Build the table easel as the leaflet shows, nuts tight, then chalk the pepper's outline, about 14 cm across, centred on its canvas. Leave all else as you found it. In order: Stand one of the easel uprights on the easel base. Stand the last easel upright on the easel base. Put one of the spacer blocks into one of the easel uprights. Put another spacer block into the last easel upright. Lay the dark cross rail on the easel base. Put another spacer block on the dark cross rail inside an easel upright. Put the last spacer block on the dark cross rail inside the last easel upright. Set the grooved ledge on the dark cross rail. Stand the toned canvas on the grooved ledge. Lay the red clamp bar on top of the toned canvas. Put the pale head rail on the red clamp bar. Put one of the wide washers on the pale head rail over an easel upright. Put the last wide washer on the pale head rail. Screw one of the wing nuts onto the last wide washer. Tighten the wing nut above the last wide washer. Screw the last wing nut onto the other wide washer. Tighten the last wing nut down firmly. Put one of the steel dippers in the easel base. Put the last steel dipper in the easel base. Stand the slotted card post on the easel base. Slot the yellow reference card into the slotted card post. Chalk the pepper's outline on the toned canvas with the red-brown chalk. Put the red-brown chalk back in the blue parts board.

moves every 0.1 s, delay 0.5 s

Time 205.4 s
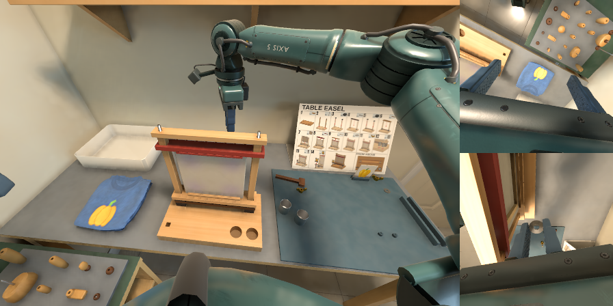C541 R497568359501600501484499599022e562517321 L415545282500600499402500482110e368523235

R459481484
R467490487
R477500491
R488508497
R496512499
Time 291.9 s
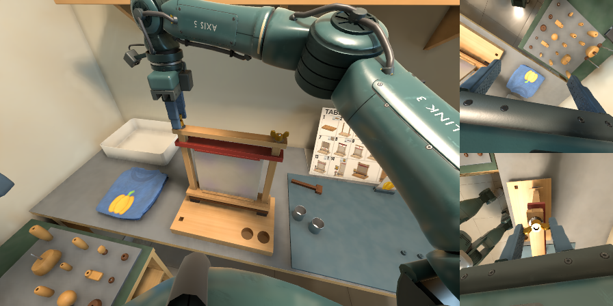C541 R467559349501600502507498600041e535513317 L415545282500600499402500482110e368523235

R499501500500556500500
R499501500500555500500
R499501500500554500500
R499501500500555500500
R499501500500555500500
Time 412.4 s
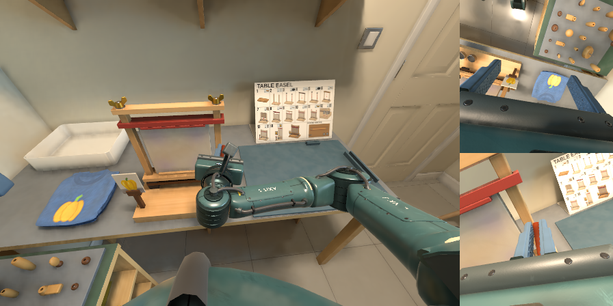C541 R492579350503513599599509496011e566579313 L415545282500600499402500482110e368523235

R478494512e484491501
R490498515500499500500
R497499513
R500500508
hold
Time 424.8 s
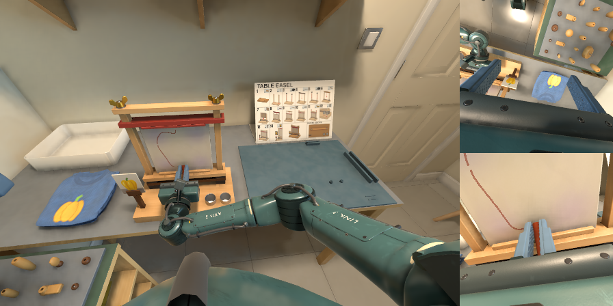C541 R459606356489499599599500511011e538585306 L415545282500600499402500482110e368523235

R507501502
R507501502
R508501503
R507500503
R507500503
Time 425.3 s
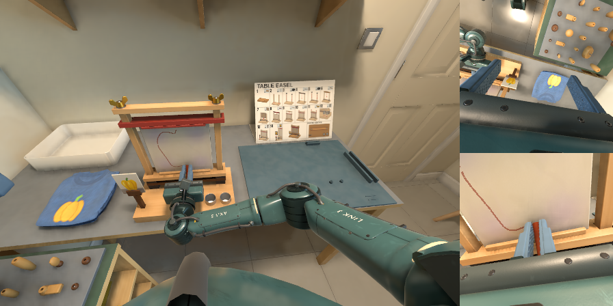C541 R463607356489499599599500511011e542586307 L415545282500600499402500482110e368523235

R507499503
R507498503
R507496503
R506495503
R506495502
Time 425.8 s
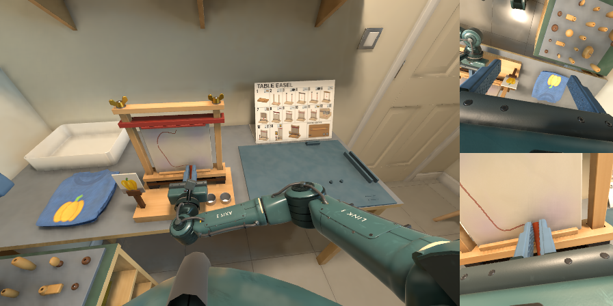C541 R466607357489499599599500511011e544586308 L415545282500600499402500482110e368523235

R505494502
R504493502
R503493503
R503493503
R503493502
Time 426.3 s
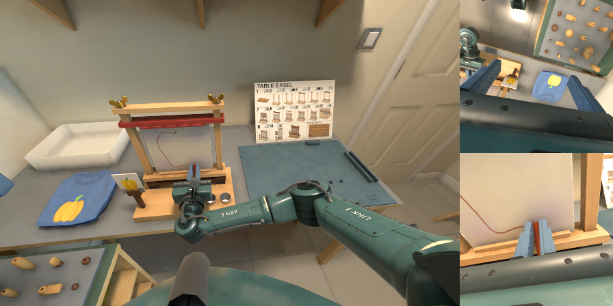C541 R469606357489499599599500511011e548585309 L415545282500600499402500482110e368523235

R502492502e502494505
R502492502
R501492502
R502492502
R502492502
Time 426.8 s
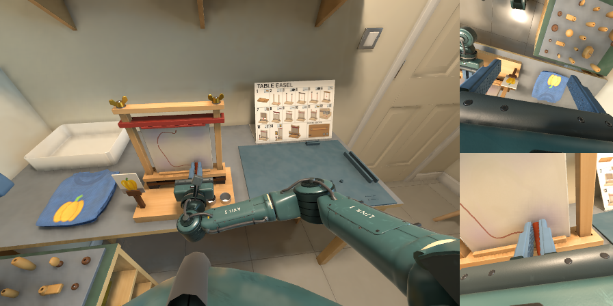C541 R471604357489499599599500511011e549584309 L415545282500600499402500482110e368523235

R502493502
R501493502
R502492502
R502492502
R502492502
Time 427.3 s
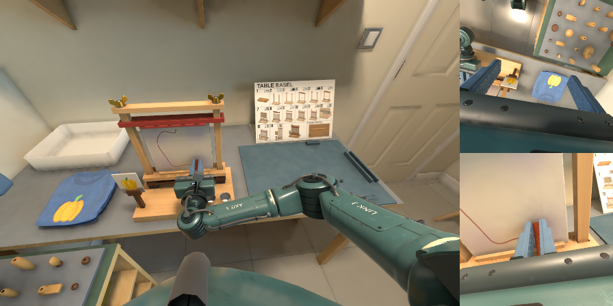C541 R472600357489499599599500511011e551582311 L415545282500600499402500482110e368523235

R501492502
R501492502
R501492502
R502492502
R502492502
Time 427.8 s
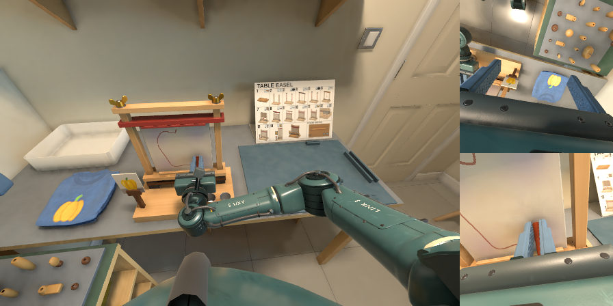C541 R472597358489499599599500511011e552581312 L415545282500600499402500482110e368523235

R502493502
R502493502
R502492502
R502492502
R502493502
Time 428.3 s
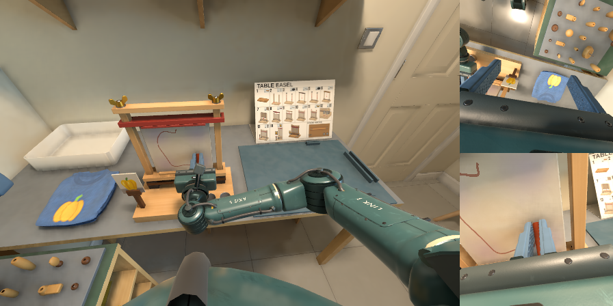C541 R473594358489499599599500511011e553579313 L415545282500600499402500482110e368523235

R502493502
R502492502
R501492502
R501492502
R501492502
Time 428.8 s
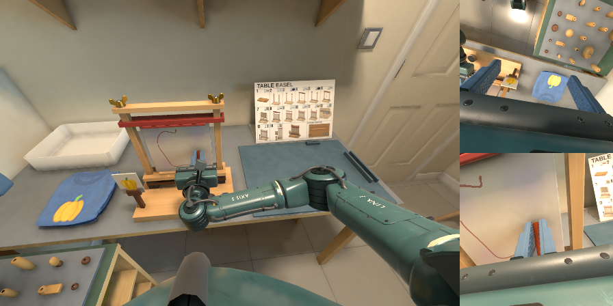C541 R474591358489499599599500511011e554578313 L415545282500600499402500482110e368523235

R502492502
R501492502
R501492502
R501493502
R501494502
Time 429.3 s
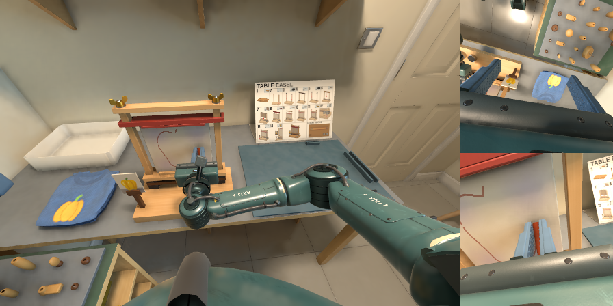C541 R475588358489500599599500511011e555577314 L415545282500600499402500482110e368523235

R501495502
hold
R500498502
hold
hold
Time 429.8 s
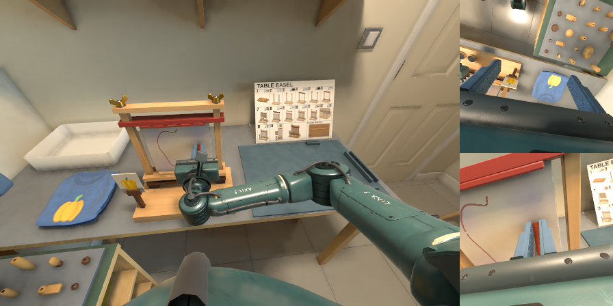C541 R475584358489500599599500511011e555576315 L415545282500600499402500482110e368523235

R500496502
R500494502
R499492502
R499492501
R499492501
R499492502
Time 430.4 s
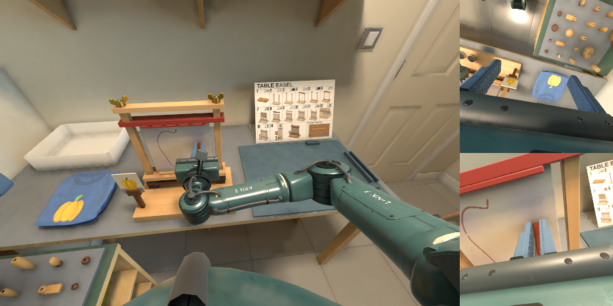C541 R475584358489499599599500511011e556576315 L415545282500600499402500482110e368523235

R498492502
R498492501
R497493501
R497493502
R497493502
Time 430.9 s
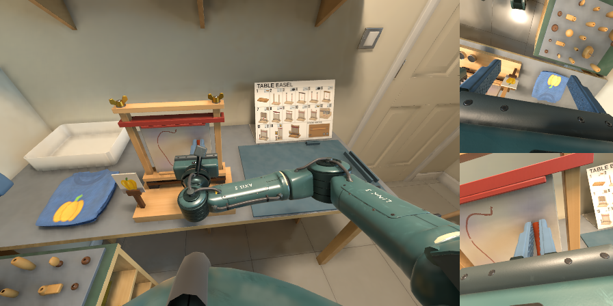C541 R475580358489499599599500511011e555574316 L415545282500600499402500482110e368523235

R498492501
R497492501
R497493501
R496494501
R495493501
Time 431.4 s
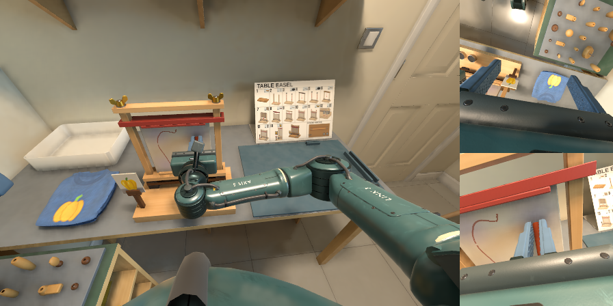C541 R474577358489500599599500511011e554573316 L415545282500600499402500482110e368523235

R495493501
R495494501
R495495501
R495495501e495495502
R494496501e495495502
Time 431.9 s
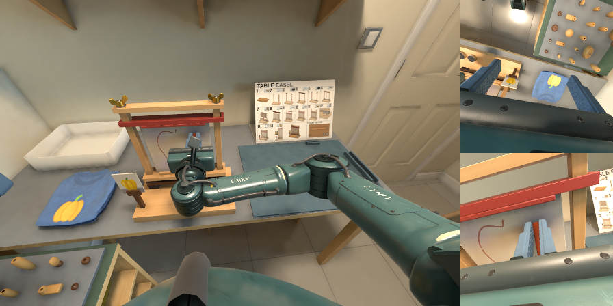C541 R472574358490499599599500510011e552572317 L415545282500600499402500482110e368523235

R493496501
R493497501
R493497501
R493499500
R493500500
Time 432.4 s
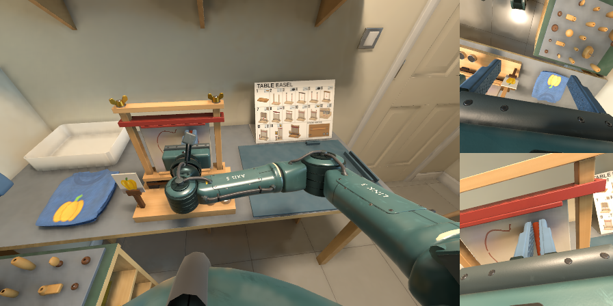C541 R470572358490499599599500510011e551571317 L415545282500600499402500482110e368523235

R493501501
R493502501
R493502500
R493502500
R493502500
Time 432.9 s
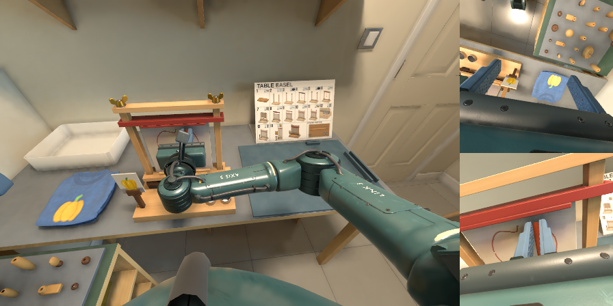C541 R467571358490499599599500510011e547570317 L415545282500600499402500482110e368523235

R493502501
R493502501
R493502500
R493502500
R493502501
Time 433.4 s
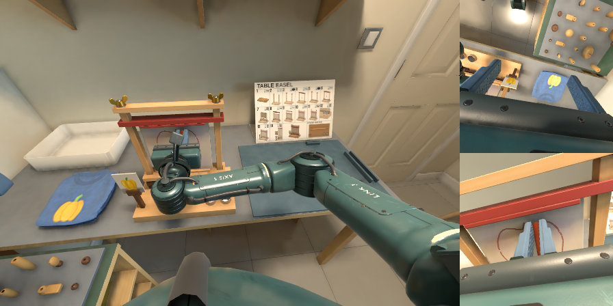C541 R464572357490499599599500510011e544570317 L415545282500600499402500482110e368523235

R493501501
R492500500
R493500501
R493499501
R493498500
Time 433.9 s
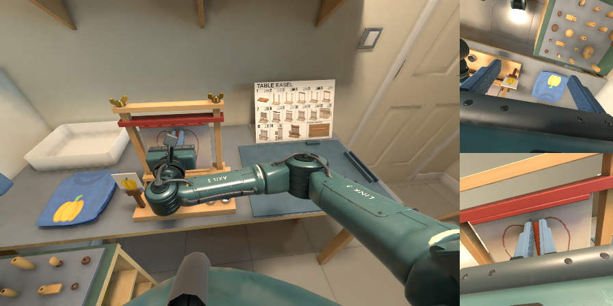C541 R461572357490499599599500510011e541571316 L415545282500600499402500482110e368523235

R493498500
R494498500
R495498497
R498498487
R501499476
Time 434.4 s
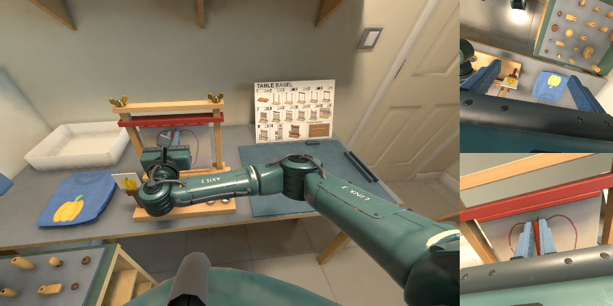C541 R458573357490499599599500510011e538571315 L415545282500600499402500482110e368523235

R503500469
R503500468
R502500475
R502500483
R501500492
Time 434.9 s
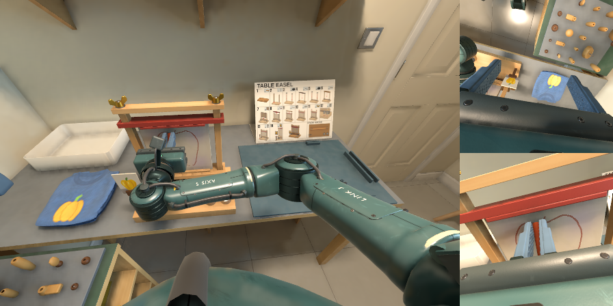C541 R456572353489499599599500511011e536571314 L415545282500600499402500482110e368523235

hold
hold
hold
R510503501
R521506501e522508502
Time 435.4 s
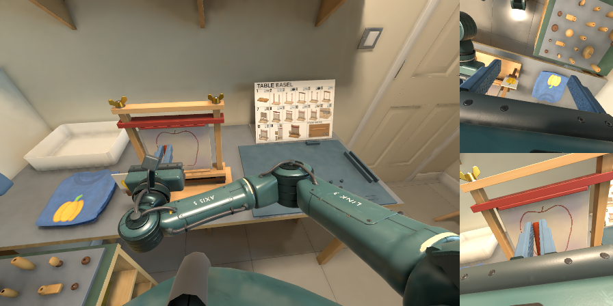C541 R457572340489499599599500511011e534574312 L415545282500600499402500482110e368523235

R536510503e537521497
R546513504e550531489
R552515505e557533483
R553515504e558525482
R553515504
R553514505500501501500
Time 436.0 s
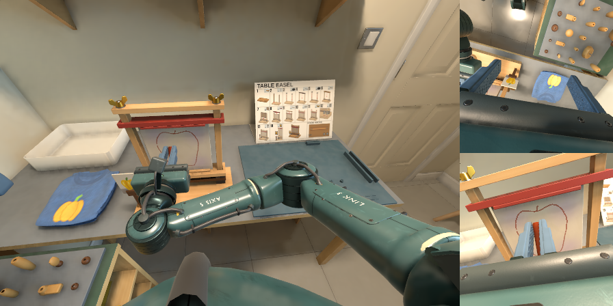C541 R462573340489499599599500511011e538575313 L415545282500600499402500482110e368523235

R553516505497504502500
R553517504494506504500
R553517504491510505500
R552516504489512507500
R550516504488513507500e529492487
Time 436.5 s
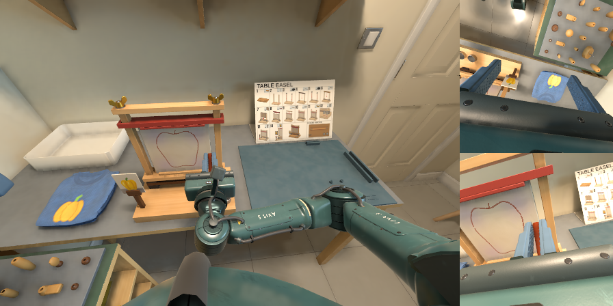C541 R491582343489499599599501511011e574587305 L415545282500600499402500482110e368523235

R551517503488514507500
R551517503489515507500
R550516502489514507500
R550516502489515507500
R550516502490515507500
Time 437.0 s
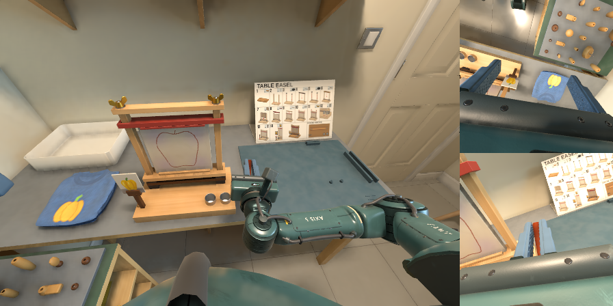C541 R517590345502512599600509497011e591586297 L415545282500600499402500482110e368523235

R550516502490515506500
R550516501491516506500
R550516501491516506500
R549515501491516505500
R549515501492517505500
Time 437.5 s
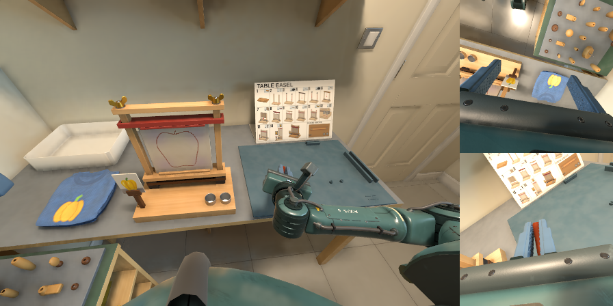C541 R544599347524534591593518469011e606580289 L415545282500600499402500482110e368523235

R549515501492517505500
R549515500492517504500
R549515500492517504500
R549514500493517503500
R549514500493517503500
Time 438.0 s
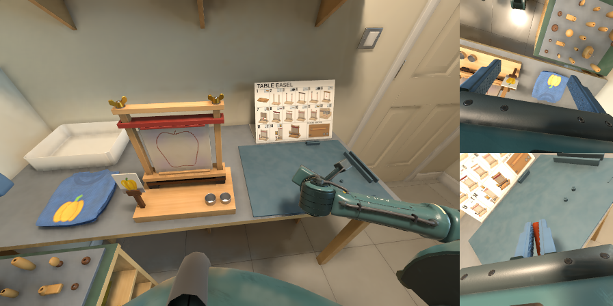C541 R571607348543552574578520440011e618571281 L415545282500600499402500482110e368523235

R548514499493517502500
R548514500493518501500
R548514500494518501500e499498504
R548513500494517501500
R549514500495514500500
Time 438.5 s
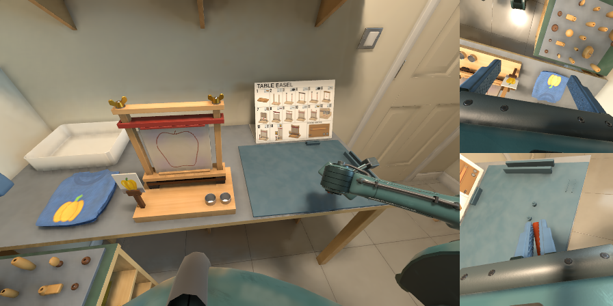C541 R598616348559565548553514416011e623564276 L415545282500600499402500482110e368523235

R547516500496511500500
R536517501498507500500
R523517501
R511516501
R503513500500500500500
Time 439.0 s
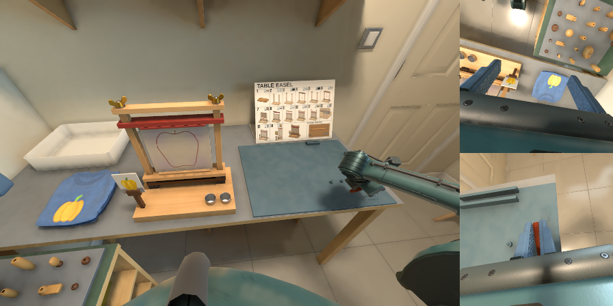C541 R624624348568571518523504403011e624562276 L415545282500600499402500482110e368523235

R500508500
hold
hold
hold
R500503500
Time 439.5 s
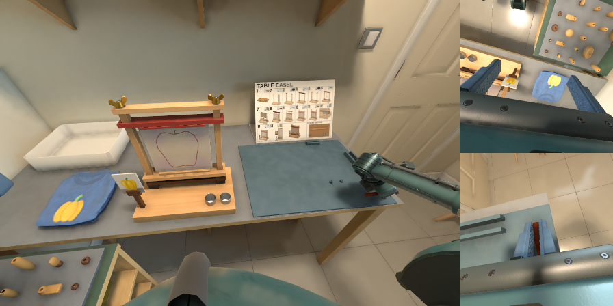C541 R641633349569572508511500401011e622565278 L415545282500600499402500482110e368523235

R499506500
R499508500
R500506500500500500517
R500504500
R500502500
hold
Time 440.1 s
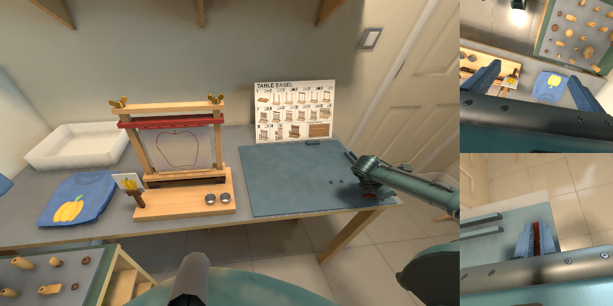C541 R641635349569572507511500401011e622566278 L415545282500600499402500482110e368523235

hold
hold
hold
R500497499
R500491499
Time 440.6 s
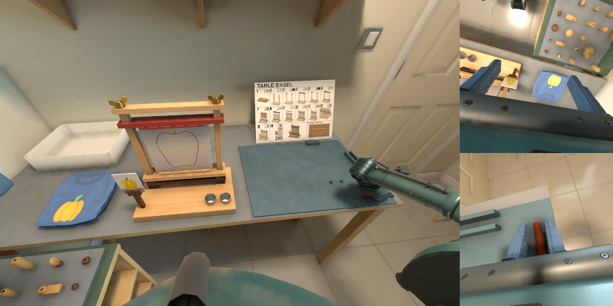C541 R641638349569572508511500401028e621567278 L415545282500600499402500482110e368523235

R501483500
R500478501
R500481500
R500487500
R500493501
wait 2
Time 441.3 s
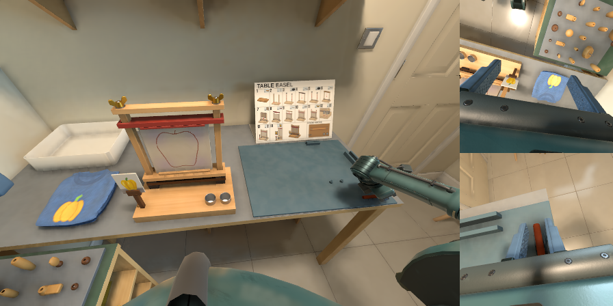C541 R641634349569572507511500401028e622565278 L415545282500600499402500482110e368523235

hold
R500494498500500500540
R500487496500500500540
R501476494500500500540
R501468492500500500540
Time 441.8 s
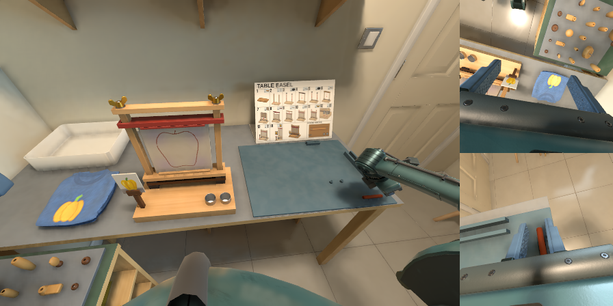C541 R641628349569572507511500401028e624563277 L415545282500600499402500482110e368523235

R501466492
R500470493
R500479495
R501486496
R501494498
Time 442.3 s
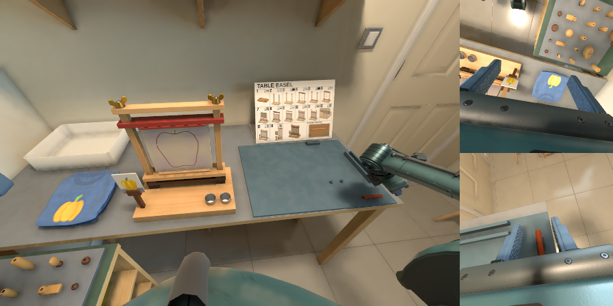C541 R641620347569572507511500401053e625559275 L415545282500600499402500482110e368523235

hold
hold
R500500500
hold
hold
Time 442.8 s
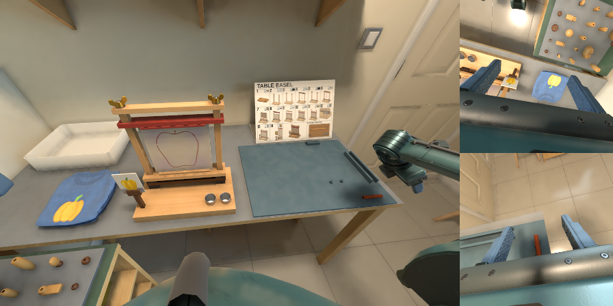C541 R641608344569572507511500401079e629551271 L415545282500600499402500482110e368523235

hold
hold
hold
hold
hold
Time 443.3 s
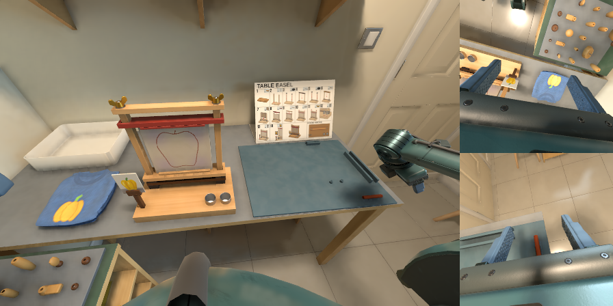C541 R641608344569572507511499401079e629551271 L415545282500600499402500482110e368523235

hold
hold
hold
hold
hold
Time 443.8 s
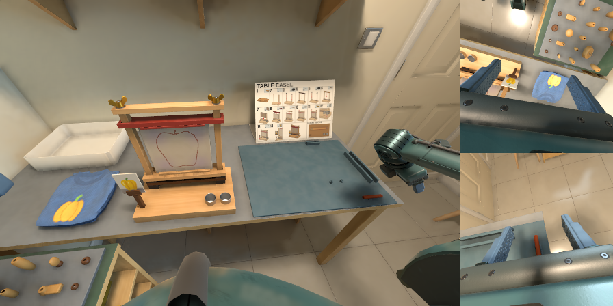C541 R641608344569572507511499401079e629551271 L415545282500600499402500482110e368523235

done
